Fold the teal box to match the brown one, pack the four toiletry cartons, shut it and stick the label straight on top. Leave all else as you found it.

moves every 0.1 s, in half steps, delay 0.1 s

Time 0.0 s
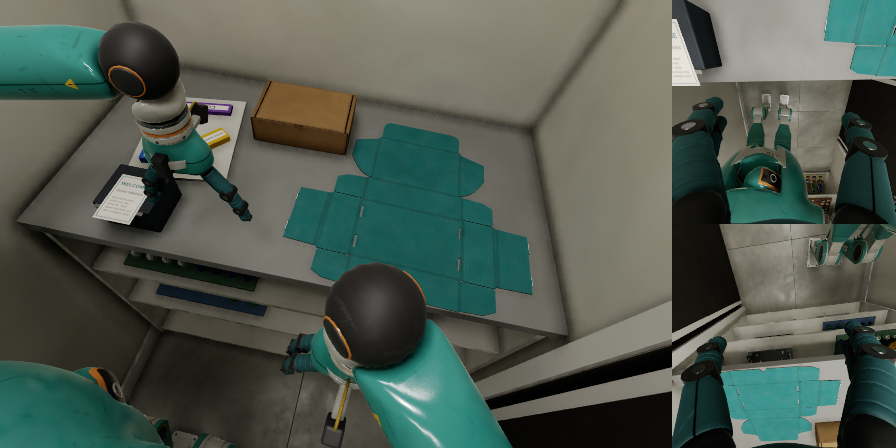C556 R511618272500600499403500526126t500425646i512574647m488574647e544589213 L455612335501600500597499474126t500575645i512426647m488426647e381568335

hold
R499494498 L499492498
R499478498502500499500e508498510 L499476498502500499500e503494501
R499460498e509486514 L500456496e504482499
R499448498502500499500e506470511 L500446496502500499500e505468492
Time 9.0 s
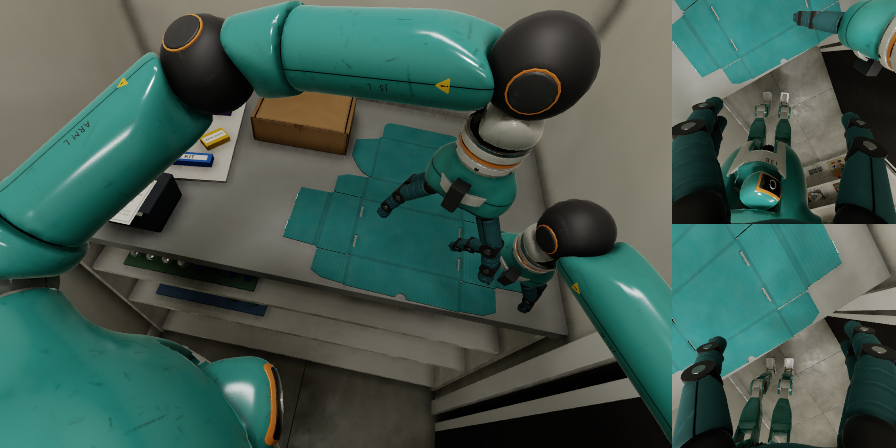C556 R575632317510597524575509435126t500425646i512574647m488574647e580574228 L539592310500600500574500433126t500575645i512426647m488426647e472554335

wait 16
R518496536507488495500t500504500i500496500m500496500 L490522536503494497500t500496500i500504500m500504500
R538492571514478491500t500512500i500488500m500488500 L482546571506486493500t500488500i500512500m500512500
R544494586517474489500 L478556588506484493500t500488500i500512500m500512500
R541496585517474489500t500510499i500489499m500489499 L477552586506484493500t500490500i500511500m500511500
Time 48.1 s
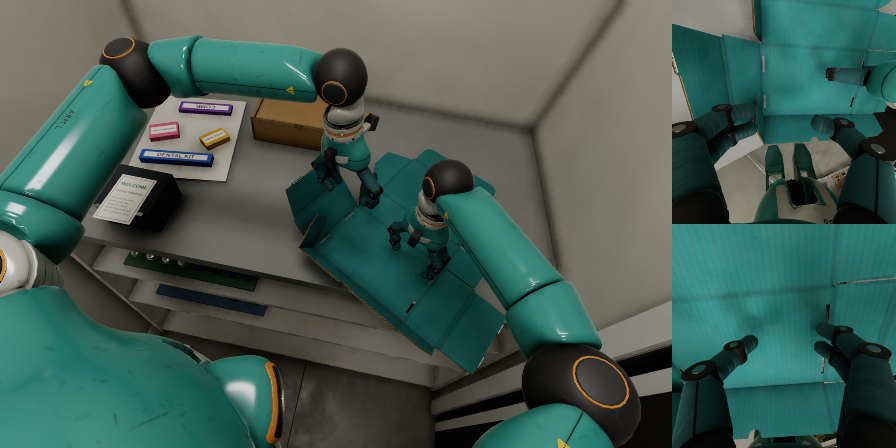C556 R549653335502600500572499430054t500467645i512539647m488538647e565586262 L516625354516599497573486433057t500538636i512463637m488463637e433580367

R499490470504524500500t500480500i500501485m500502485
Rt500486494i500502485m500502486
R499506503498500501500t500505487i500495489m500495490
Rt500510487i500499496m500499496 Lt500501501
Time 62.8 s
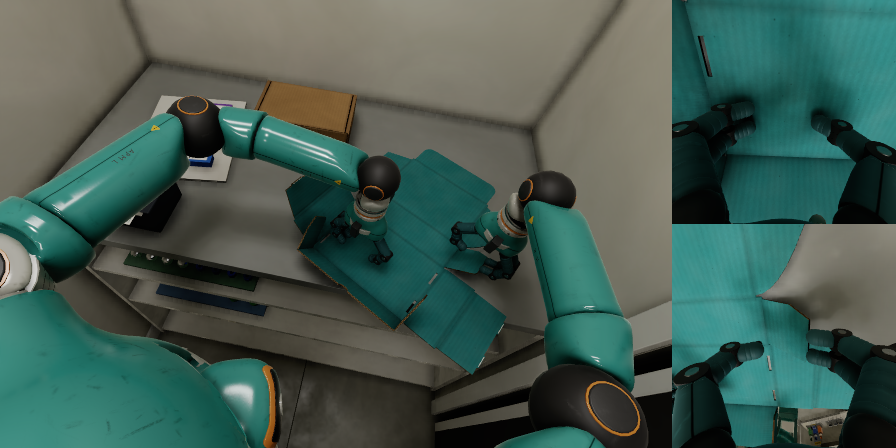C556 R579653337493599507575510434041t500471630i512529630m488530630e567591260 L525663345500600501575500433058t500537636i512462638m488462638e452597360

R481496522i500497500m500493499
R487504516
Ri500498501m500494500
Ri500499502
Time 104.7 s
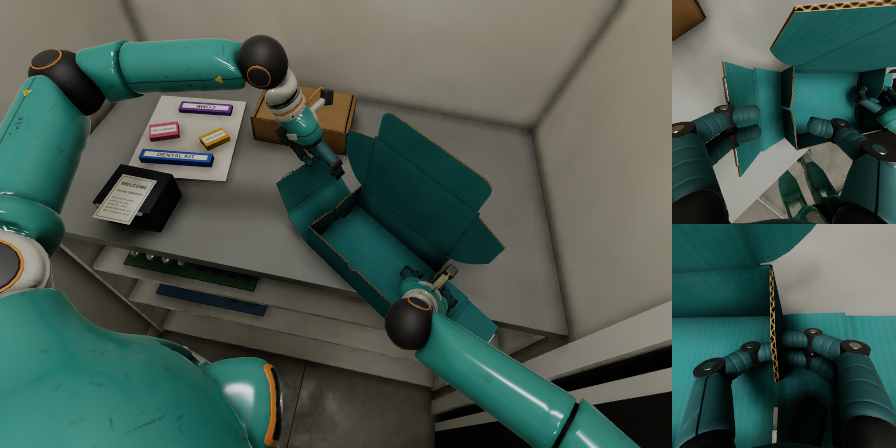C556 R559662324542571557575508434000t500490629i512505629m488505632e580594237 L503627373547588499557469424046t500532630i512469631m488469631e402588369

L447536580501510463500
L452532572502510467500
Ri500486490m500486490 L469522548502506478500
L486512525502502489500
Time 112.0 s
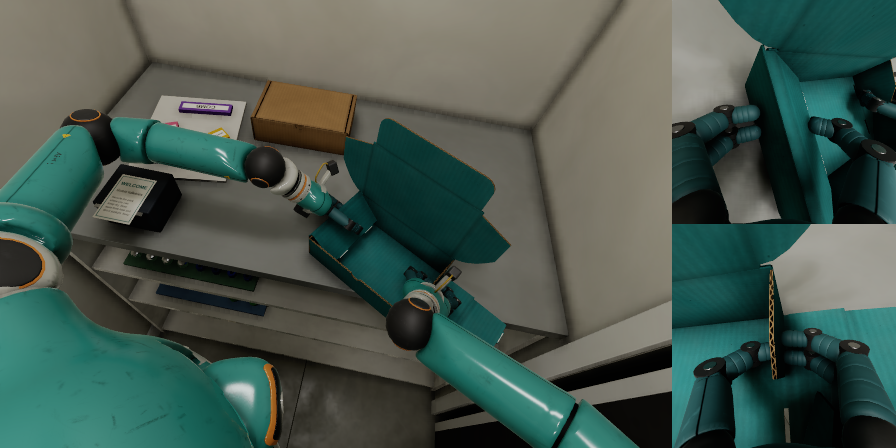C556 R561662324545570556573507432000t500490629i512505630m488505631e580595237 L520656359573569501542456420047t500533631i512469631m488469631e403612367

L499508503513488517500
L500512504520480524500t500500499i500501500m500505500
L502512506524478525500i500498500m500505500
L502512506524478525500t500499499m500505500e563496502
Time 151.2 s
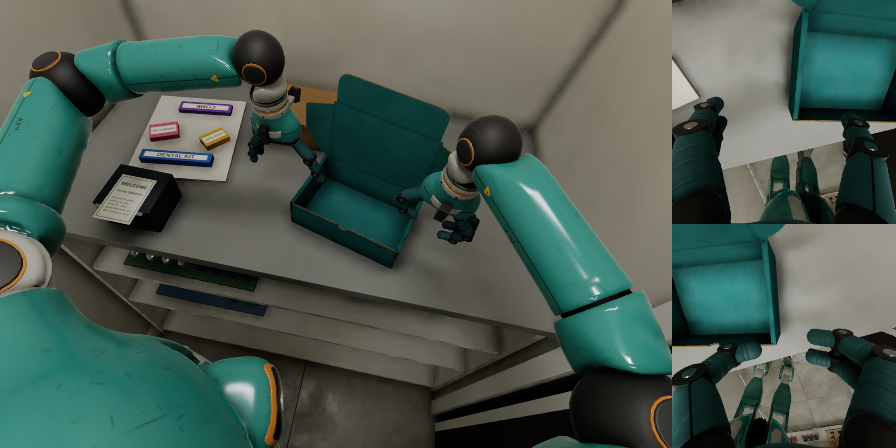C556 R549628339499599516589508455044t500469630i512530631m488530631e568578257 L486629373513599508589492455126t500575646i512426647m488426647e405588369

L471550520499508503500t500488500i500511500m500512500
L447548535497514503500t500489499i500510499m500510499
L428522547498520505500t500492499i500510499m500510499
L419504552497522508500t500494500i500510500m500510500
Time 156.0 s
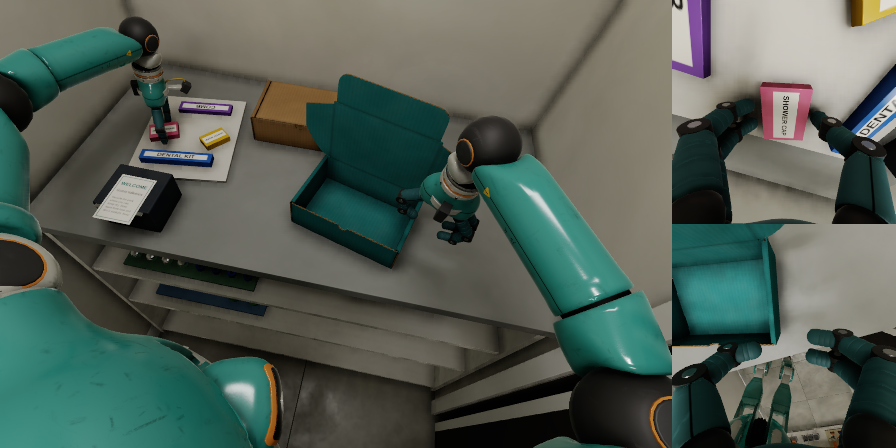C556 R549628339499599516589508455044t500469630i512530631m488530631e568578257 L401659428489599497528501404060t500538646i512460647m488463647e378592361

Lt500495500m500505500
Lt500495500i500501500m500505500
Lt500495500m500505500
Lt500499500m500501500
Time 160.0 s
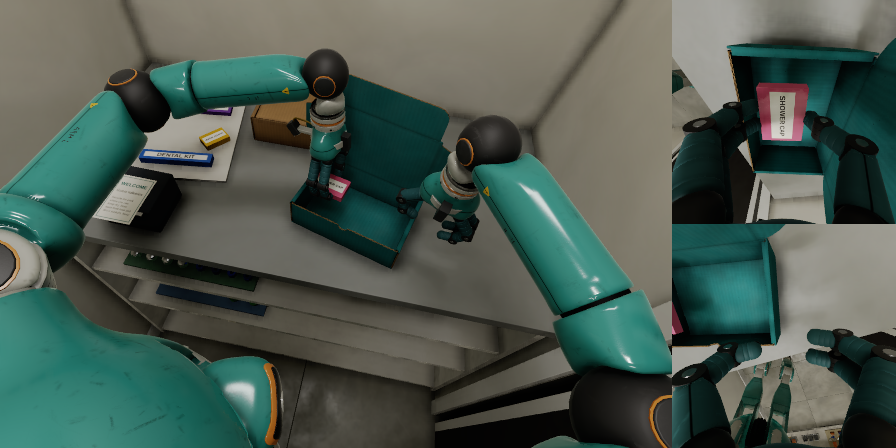C556 R549628339499599516589508455044t500469630i512530631m488530631e568578257 L511637369511599494546501589045t500529645i512467646m488468647e429593369

L594502466
L583502471
L555500481
L527500492501500497500
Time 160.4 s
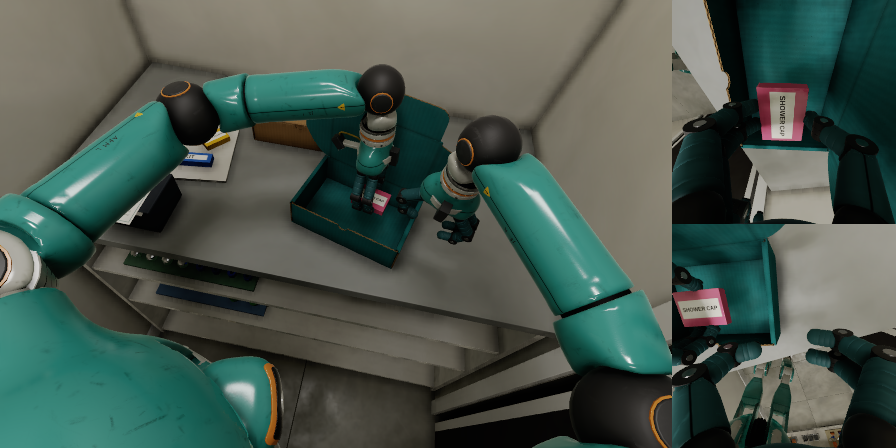C556 R549628339499599516589508455044t500469630i512530631m488530631e568578257 L531637362510599493547501588045t500529645i512467646m488468647e449592362

hold
L500500500
hold
hold
L501526504
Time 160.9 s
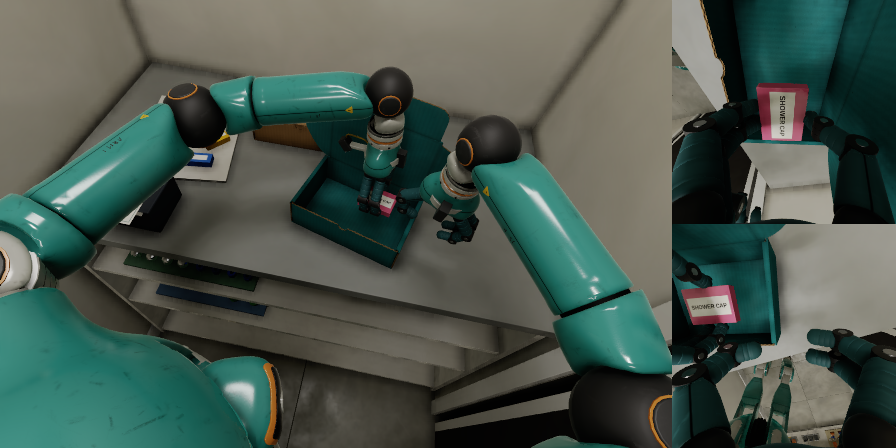C556 R549628339499599516589508455044t500469630i512530631m488530631e568578257 L533637361511599494546500589045t500529645i512467646m488468647e452592361

L500552506501498502500
L500564504
L501560502
L500560500
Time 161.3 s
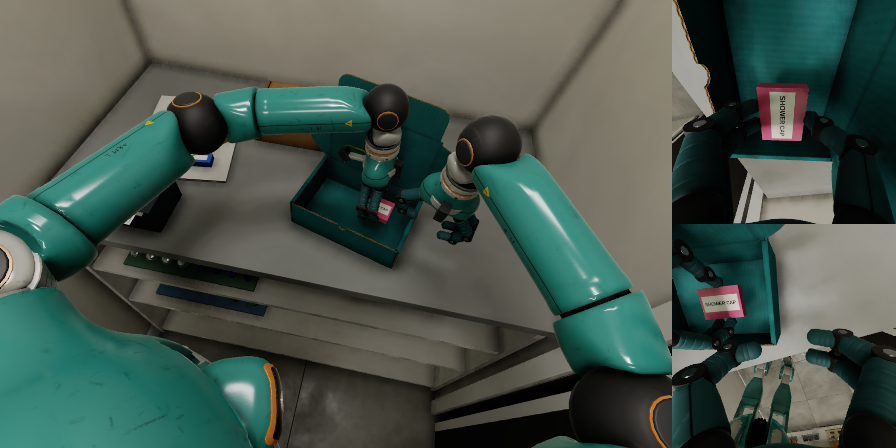C556 R549629339499599516589508455044t500469630i512530631m488530631e568578257 L533646362511599494546500589045t500529645i512467646m488468647e452597360

L500556500
L498542501
L500526500
L502518499
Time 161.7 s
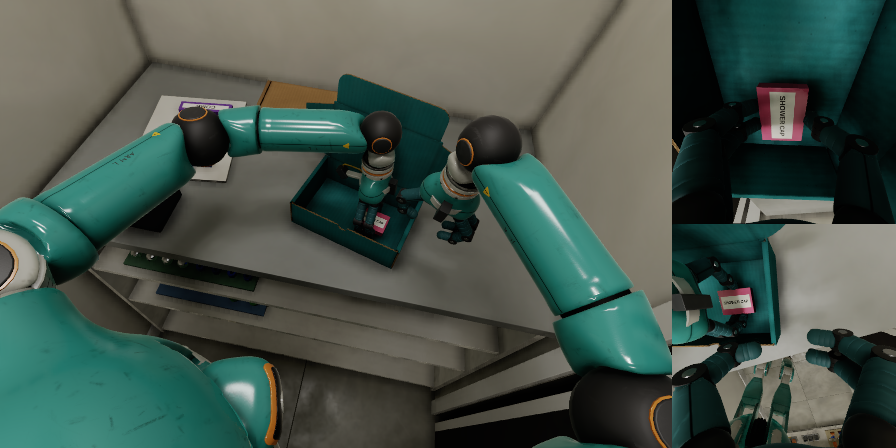C556 R549628339499599516589508455044t500469630i512530631m488530631e568578257 L533658362511599494546500589045t500529645i512467646m488468647e452602360

L500516500
hold
hold
hold
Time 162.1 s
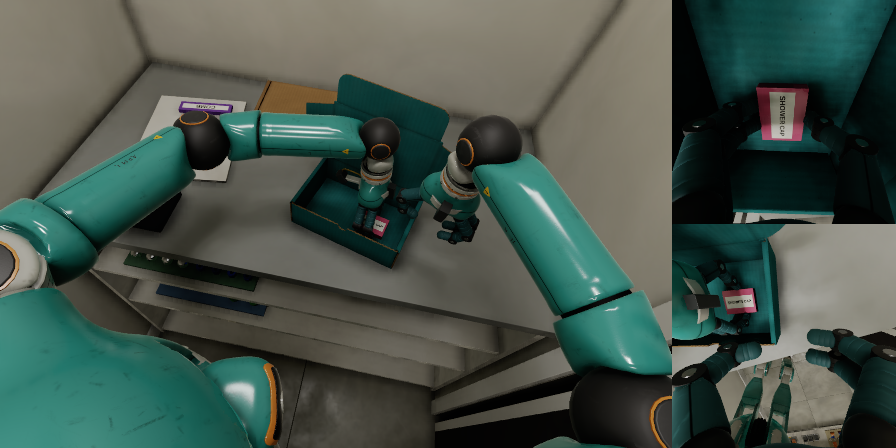C556 R549628339499599516589508455044t500469630i512530631m488530631e568578257 L533660362511599494546500589045t500529645i512467646m488468647e452604360

Lt500495499i500502500m500507499
Lt500499500i500500501m500500501
L498502501t500501500i500498500m500498500
L498500501t500502500i500497500m500497500
L500496500t500504500i500495500m500496500
L500486500t500508500i500492501m500494500
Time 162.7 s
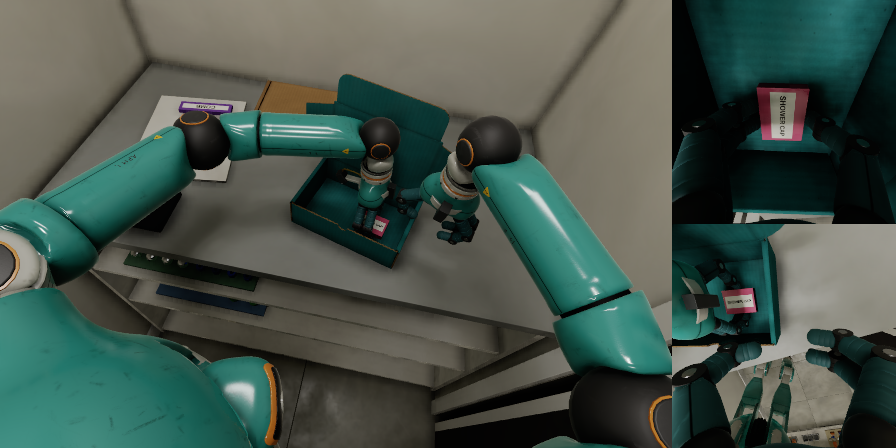C556 R549629339499599516589508455044t500469630i512530631m488530631e568578257 L533660362511599494546500589049t500531646i512466646m488466647e452604360

L500462500i500494501m500496500
L500442500i500499500
L502432499
L500434500
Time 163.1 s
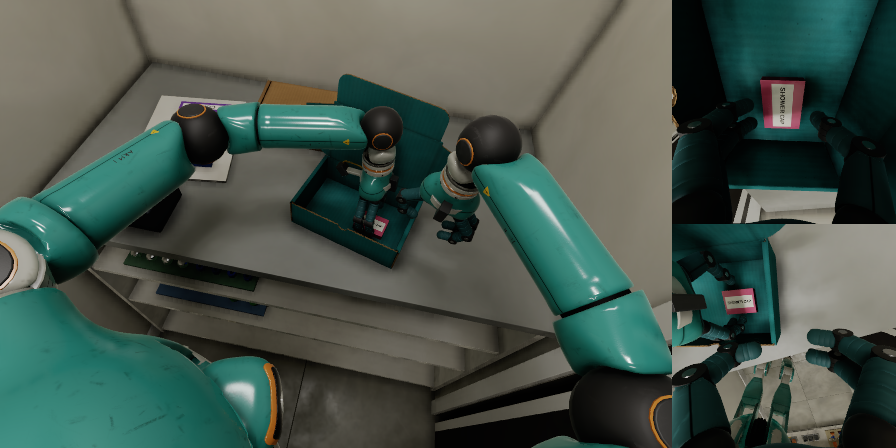C556 R549628339499599516589508455044t500469630i512530631m488530631e568578257 L533653362511599495546500589061t500539646i512459647m488461647e452600360

L500434500
L494440502i500501500
L459462516
L420488531
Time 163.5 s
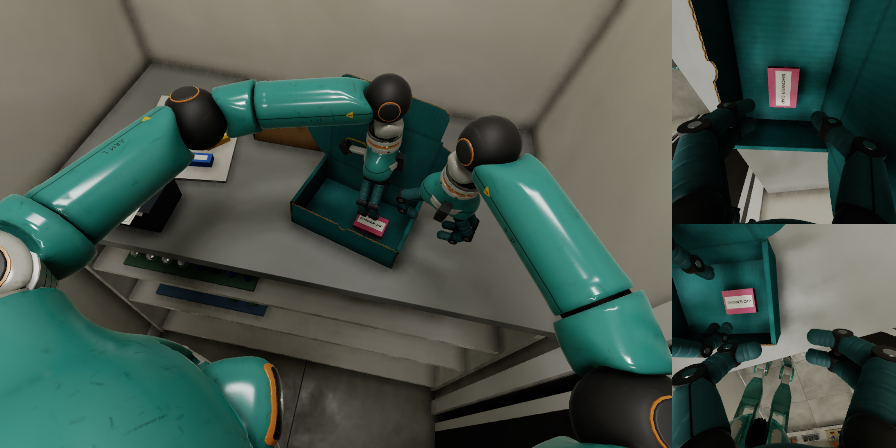C556 R549628339499599516589508455044t500469630i512530631m488530631e568578257 L531637362511599495546500589061t500539646i512461646m488461647e449592362

L404502539
L404500539
L405500536
L405500536
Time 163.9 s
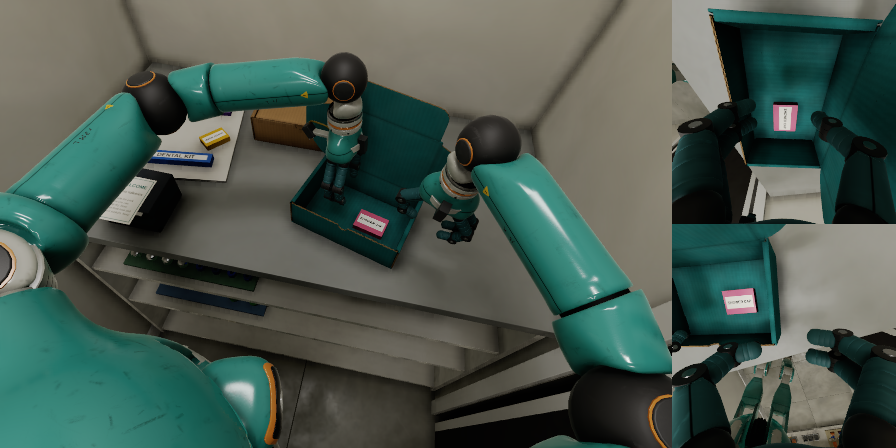C556 R549628339499599516589508455044t500469630i512530631m488530631e568578257 L513637370511599495546500589061t500539646i512461646m488461647e433592368

L405500536
L405500538
L405500538
L406500540499496503500
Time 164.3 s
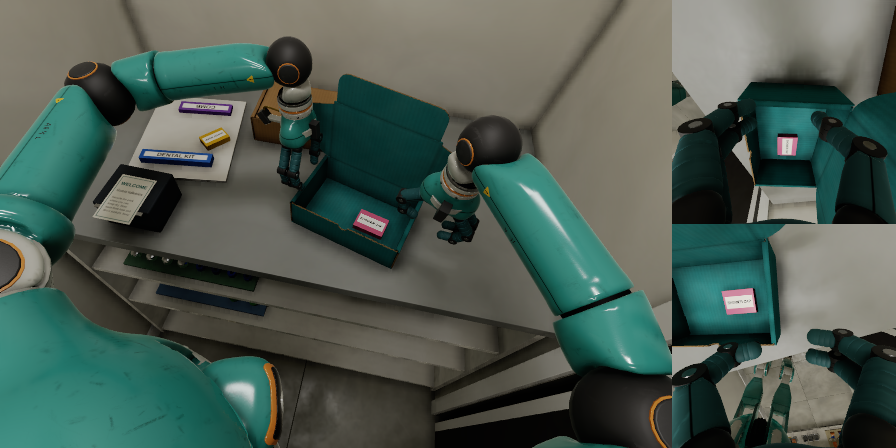C556 R549628339499599516589508455044t500469630i512530631m488530631e568578257 L492637378511599495546499589061t500539646i512461646m488461647e412591370

L408500546499484503500
L413500552500470504500
L420500560500458504500
L426500565500448506500
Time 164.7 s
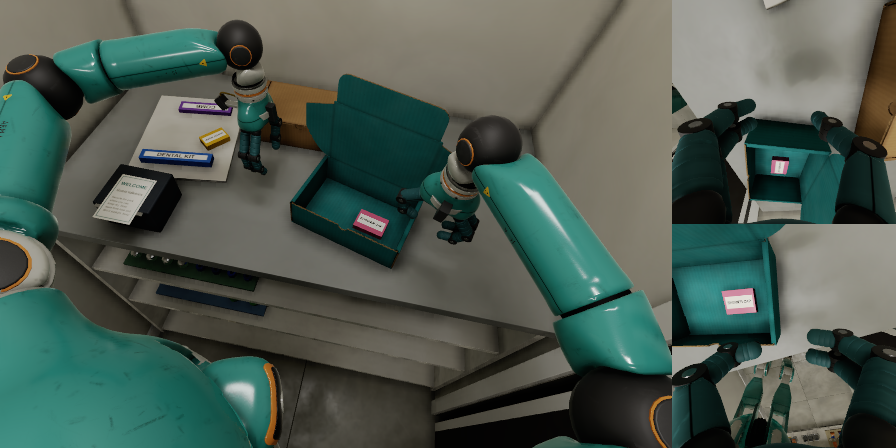C556 R549628339499599516589508455044t500469630i512530631m488530631e568578257 L469637390510599496530501595061t500539646i512461646m488461647e392587366

L431500565501442508500
L432500564499442509500
L431500567500440506500
L433500566500440506500
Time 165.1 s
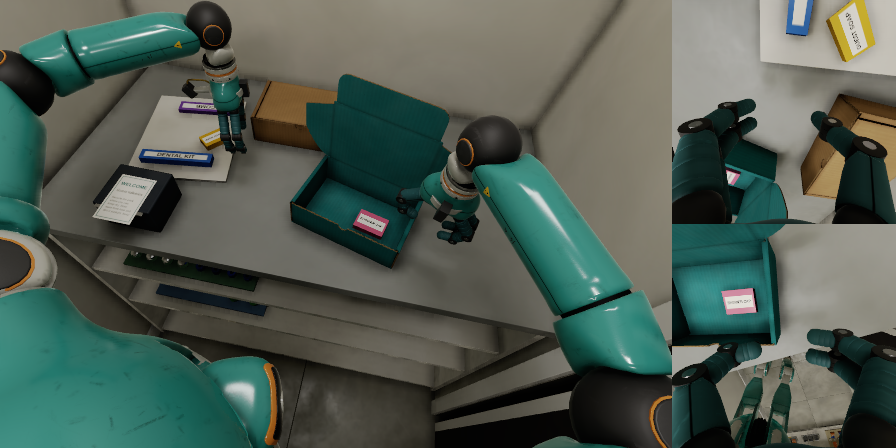C556 R549628339499599516589508455044t500469630i512530631m488530631e568578257 L453637405506600499487502599061t500539646i512461646m488461647e387585364

L433502566500442506500
L436508563500446506500
L452528548500458506500
L467548532500472506500
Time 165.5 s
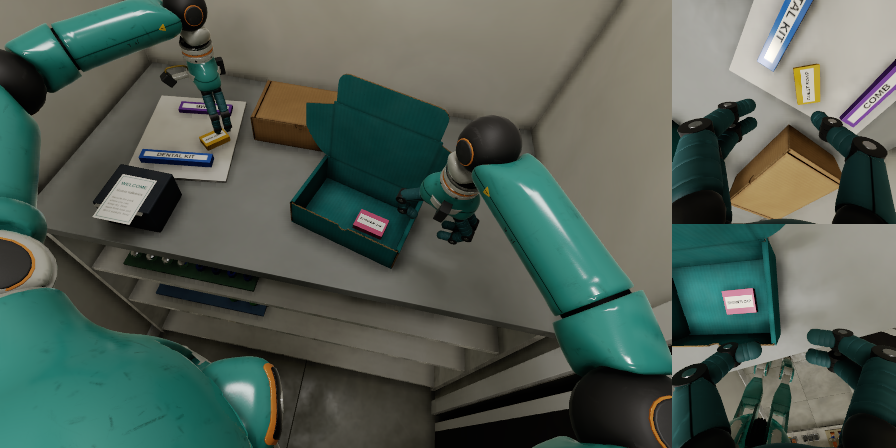C556 R549628339499599516589508455044t500469630i512530631m488530631e568578257 L440637417502600500450501587061t500539646i512461646m488461647e386585364

L483540517501484504500
L491520510503492501500
L497508503
L500502500500500500500
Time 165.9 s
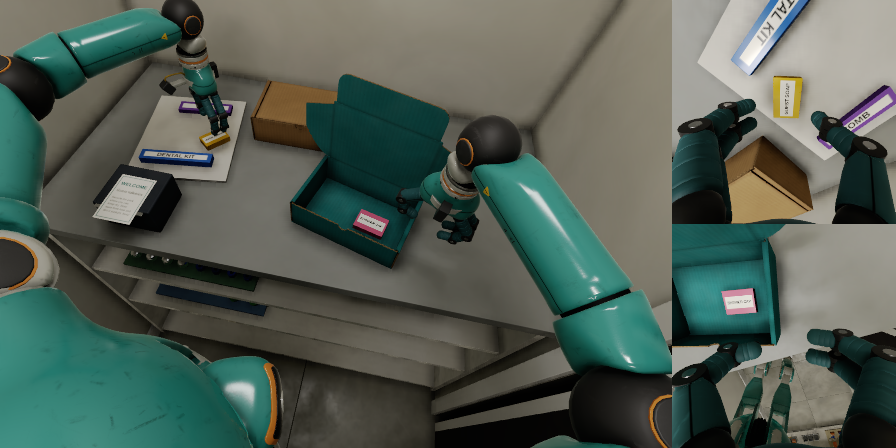C556 R549628339499599516589508455044t500469630i512530631m488530631e568578257 L435645422500600500438500578061t500539646i512461646m488461647e387588365

hold
hold
L499520503500498500500t500499500m500501500
L496542506i500501500
L496552506
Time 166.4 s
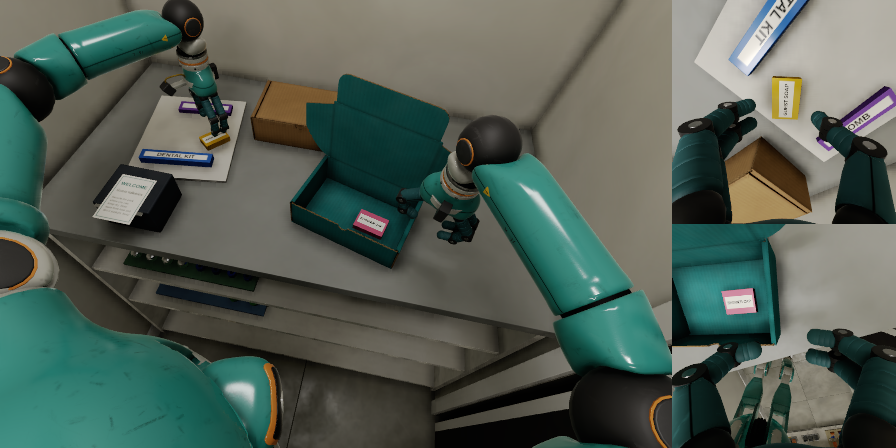C556 R549628339499599516589508455044t500469630i512530631m488530631e568578257 L435647422500600500437500578061t500539646i512461646m488461647e387589365

L497546503
L500534500
L500522500
L500516500
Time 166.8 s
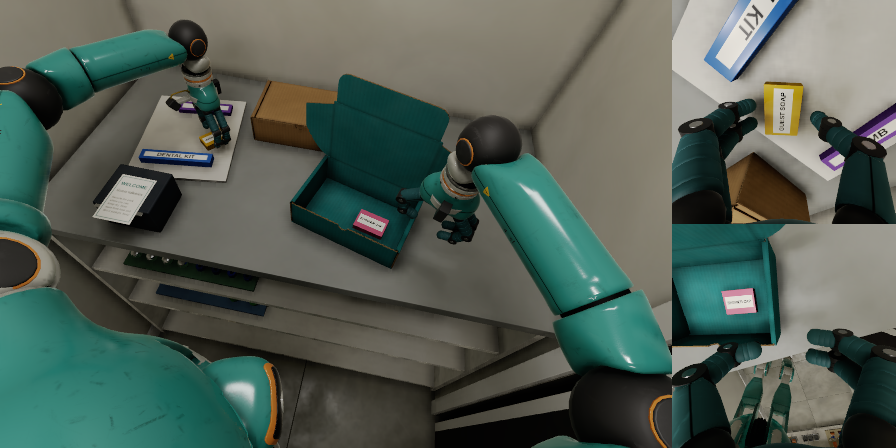C556 R549628339499599516589508455044t500469630i512530631m488530631e568578257 L434657423500600500437500577060t500539646i512462647m488462647e388593365

L500516500e500498500
hold
hold
hold
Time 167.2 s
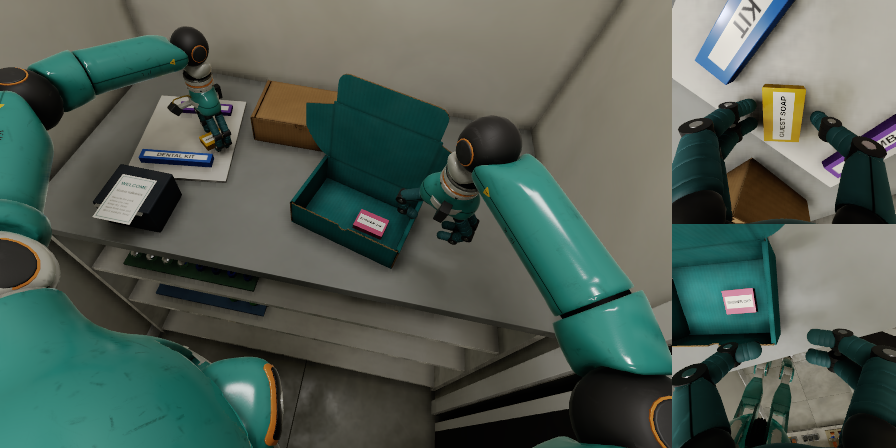C556 R549628339499599516589508455044t500469630i512530631m488530631e568578257 L434659423500600500437500577059t500539646i512462647m488462647e388593365

Lt500496500i500504500m500504500
L500504500t500495500i500505500m500505500
Lt500495500i500505500
Lt500495500i500505500m500505500
Lt500495500i500505500m500505500
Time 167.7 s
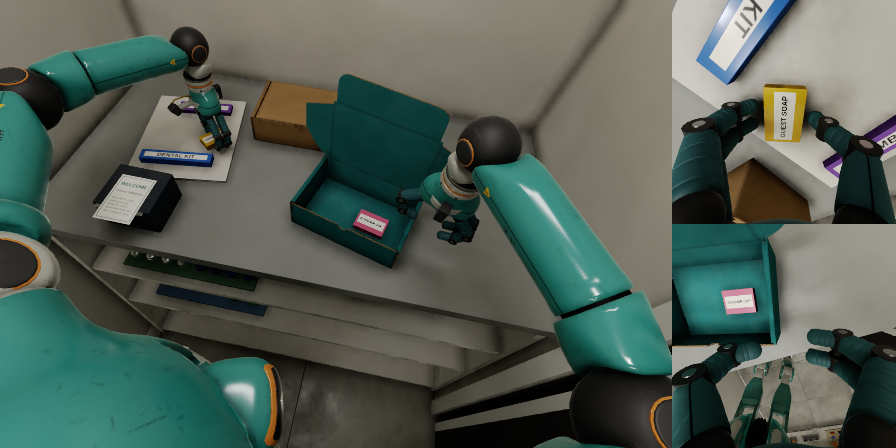C556 R549628339499599516589508455044t500469630i512530631m488530631e568578257 L434659423500600500437500578053t500535646i512465647m488463647e388593365

Lt500495500i500505500
Lt500495500i500505500m500501500
Lt500494500i500505500
Lt500494500i500505500
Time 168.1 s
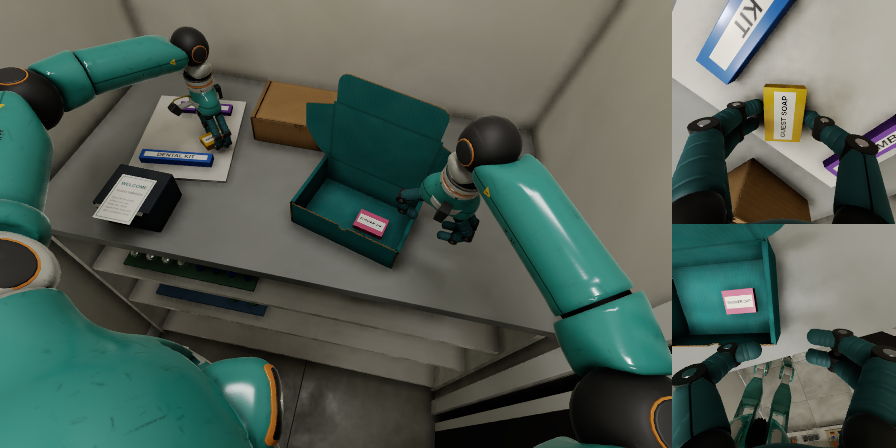C556 R549628339499599516589508455044t500469630i512530631m488530631e568578257 L434659423500600500437500578046t500530646i512471647m488464647e388593365

Lt500494500i500505500
Lt500497499i500502500
Lt500494498i500506499m500504500
Lt500490497i500509498m500507499
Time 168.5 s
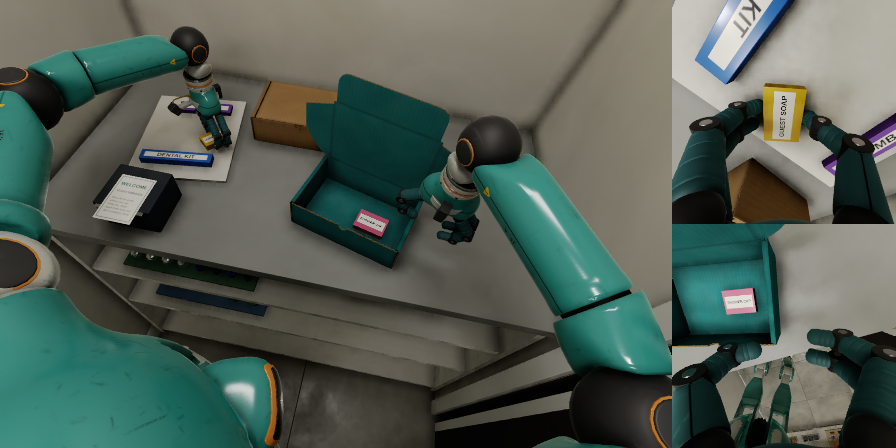C556 R549628339499599516589508455044t500469630i512530631m488530631e568578257 L434659423500600500437500577043t500527646i512471647m488464647e388593365

Lt500489497i500510498m500508499
Lt500489497i500511498m500509499
Lt500489497m500506499
L500502500
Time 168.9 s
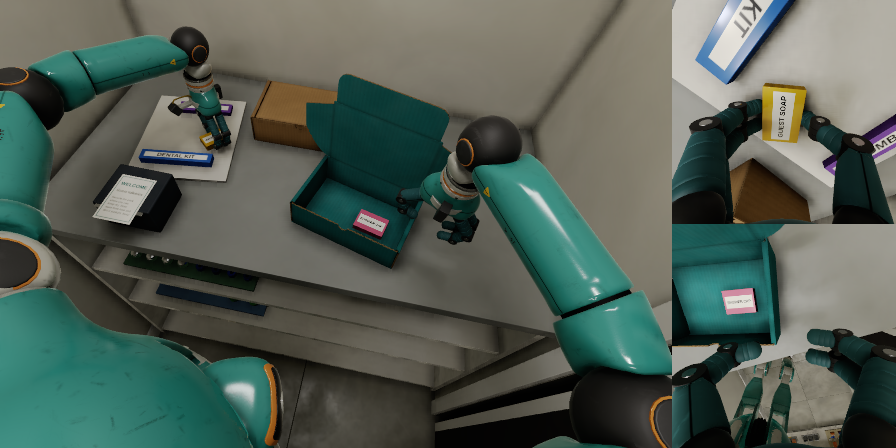C556 R549628339499599516589508455044t500469630i512530631m488530631e568578257 L434659423500600500437500577038t500525645i512472647m488470646e388593365

L498492501
L500476500i500513497
L502438499
L505408496500502500500
L520410480500516500500
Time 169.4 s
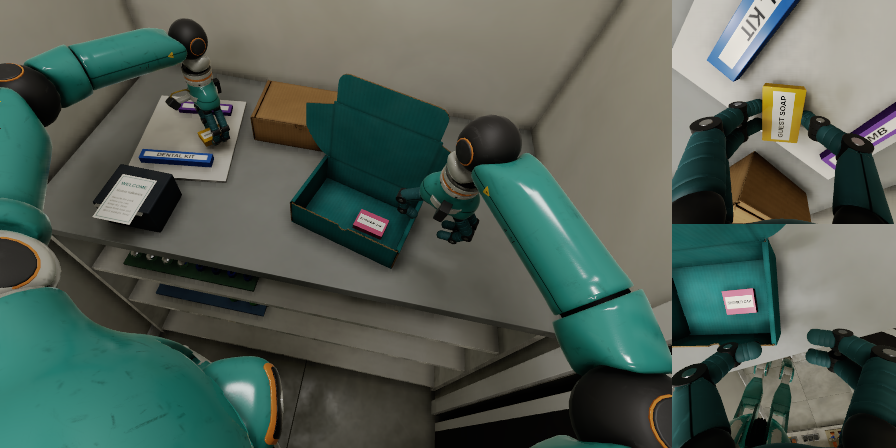C556 R549628339499599516589508455044t500469630i512530631m488530631e568578257 L434653423500600500437500578037t500525645i512472647m488470646e387590365

L539428462500534500500
L555458447500548500500
L568484436498556501500
L572500430498560501500
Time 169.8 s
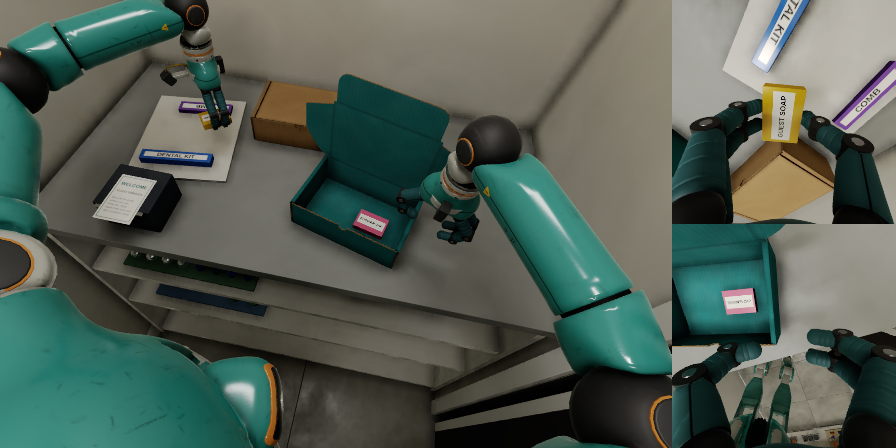C556 R549628339499599516589508455044t500469630i512530631m488530631e568578257 L442637416500600501456499590037t500525645i512472647m488470646e387584365

L572500430497560499500
L572500430497560499500
L572502432500560500500
L574502431500560500500
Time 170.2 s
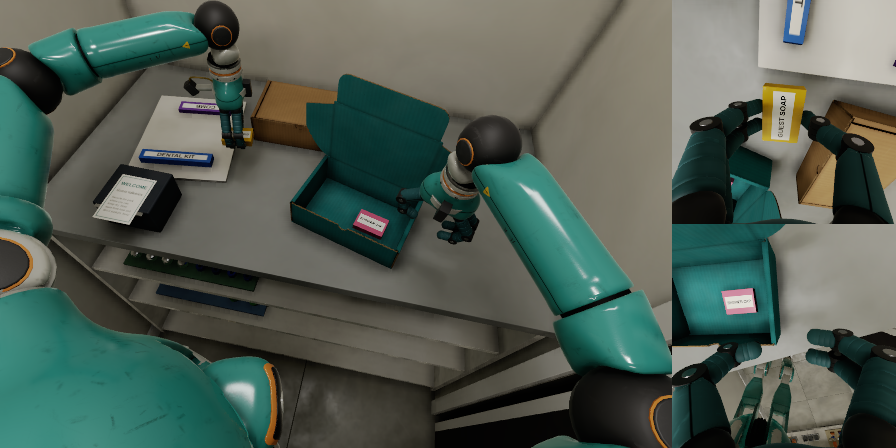C556 R549628339499599516589508455044t500469630i512530631m488530631e568578257 L458637400500600500501500600037t500525645i512472647m488470646e392586366

L576500435498552501500
L583500443498540501500
L592502450499528498500
L595502457499514498500
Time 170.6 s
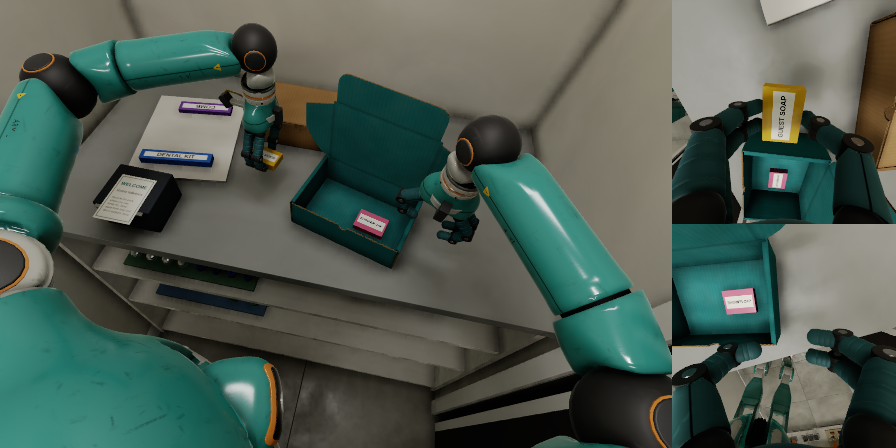C556 R549628339499599516589508455044t500469630i512530631m488530631e568578257 L476637386499600501540500592037t500525645i512472647m488470646e404589369

L597502463
L600502466
L599502469500500500500
L591502470
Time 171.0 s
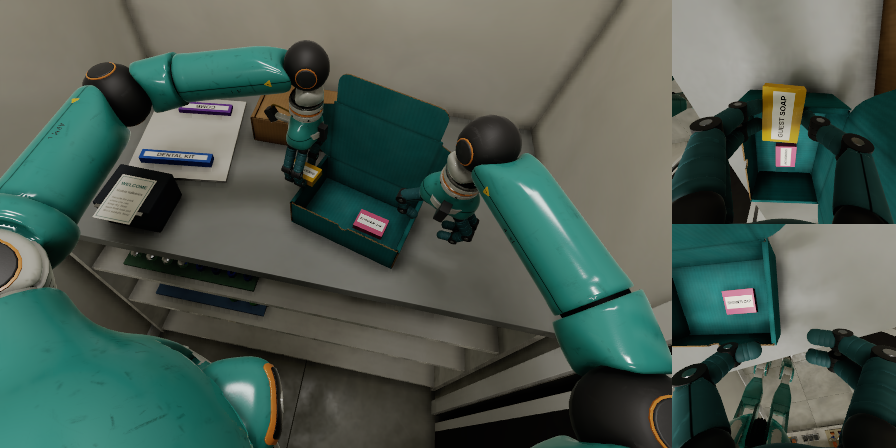C556 R549628339499599516589508455044t500469630i512530631m488530631e568578257 L498637377500600500546500589037t500525645i512472647m488470646e424592369

L581502471
L555502481
L525500493
L508500499
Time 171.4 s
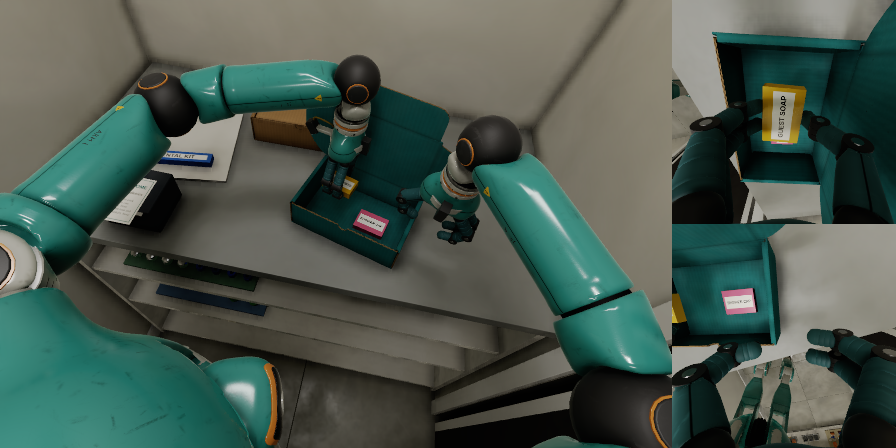C556 R549628339499599516589508455044t500469630i512530631m488530631e568578257 L515638371499600500546501589037t500525645i512472647m488470646e441592366

hold
hold
hold
L500524500
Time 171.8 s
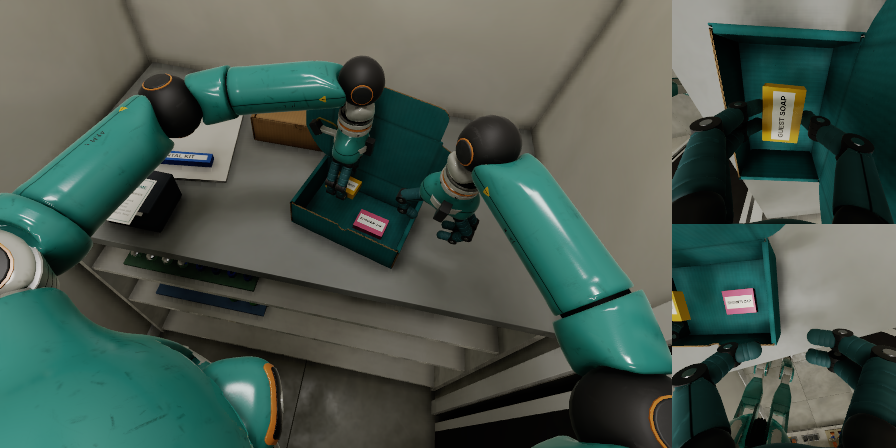C556 R549628339499599516589508455044t500469630i512530631m488530631e568578257 L516638371500600500546500589037t500525645i512472647m488470646e442592365

L501550497
L501560497
L500558500
L500558500
